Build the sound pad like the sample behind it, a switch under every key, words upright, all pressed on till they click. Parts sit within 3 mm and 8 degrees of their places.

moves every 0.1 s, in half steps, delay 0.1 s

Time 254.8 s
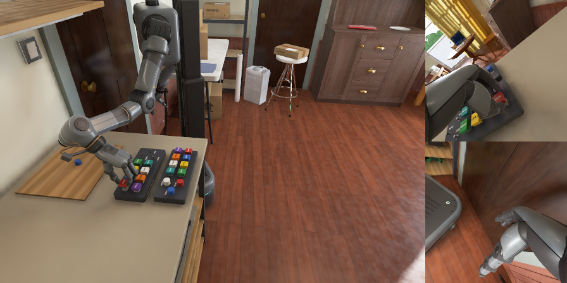C535 R400725671524597509410526464096t517487622i529606623m506607625r482607621e458599663 L424651405507600499401508514023t517473623i525434624m506435625r487458557e425619493

L498510500500504500500
L498508500
L500506500
hold
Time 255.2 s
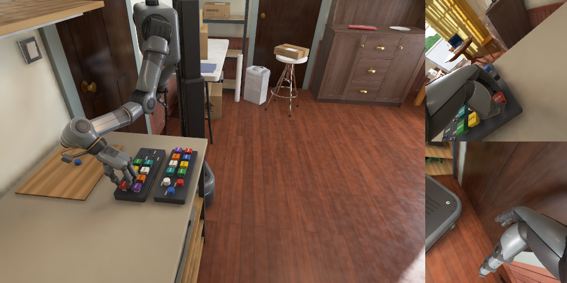C535 R400725671524597509410526464096t517487622i529606623m506607625r482607621e458599663 L424653405508600498402508517022t517473623i525434624m506435624r487458557e425620494

hold
Lt500491498i500504500m500505499r500499500
Lt500497500i500501500m500502500r500499500
Lt500501500i500499500m500499500r500501500
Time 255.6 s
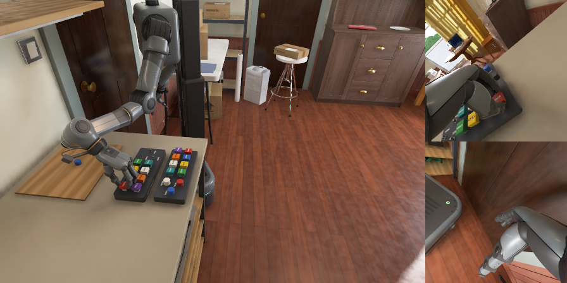C535 R400725671524597509410526464096t517487622i529606623m506607625r482607621e458599663 L424653405508600498402508517023t517474624i525433625m506435625r486457557e425620494

Lt500501500m500499500r500501500
Lt500502500i500498500m500497500
Lt500502500i500497500m500497500
Lt500503500m500496500
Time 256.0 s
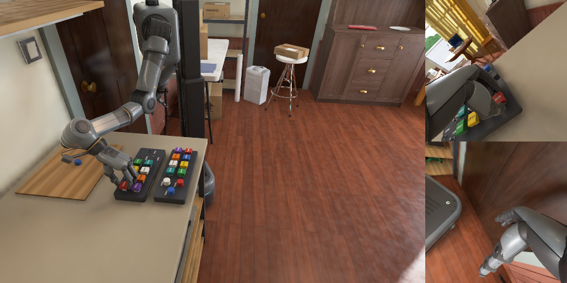C535 R400725671524597509410526464096t517487622i529606623m506607625r482607621e458599663 L424653405508600499402508517027t517476624i525432624m506434624r487458557e425620494

Lt500502500i500497500m500496501
Lt500501500m500496501
Lm500496501
L502500500500500502500m500495501
